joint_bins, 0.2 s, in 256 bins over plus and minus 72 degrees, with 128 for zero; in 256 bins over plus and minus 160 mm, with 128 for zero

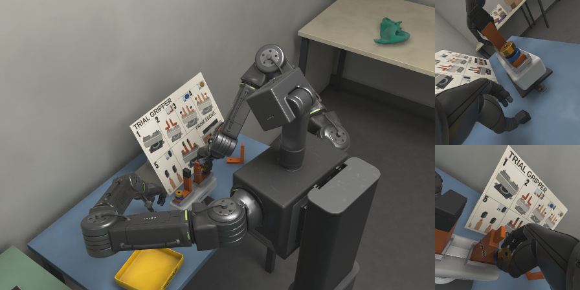R joints 119 15 -132 127 59 -68 133, 437 -58 903, 0 0 -100, 97 -23 0, 17, tips 14 24 104, 21 54 104, 4 54 103, -8 34 53, -18 33 48. L joints 83 51 -106 101 108 -39 -45, 479 138 826, 0 -1 -100, -17 99 -1, 28, tips 12 -19 104, 20 -60 105, 6 -59 105, -8 -34 55, -18 -33 49. Torso joints 685. Base. Camera -456 753 2035, 55 -53 -65, -70 -71 -1

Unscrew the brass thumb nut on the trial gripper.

123 147 129 130 112 149 85 7 127 125 131 129 130 129 128 130 129 128 128 127 128 128 127 128 128 128 128 128 128 128 89 128 128 128 128 128 128 128 128 128 128 128 128 128 128 128 128 128 128 128
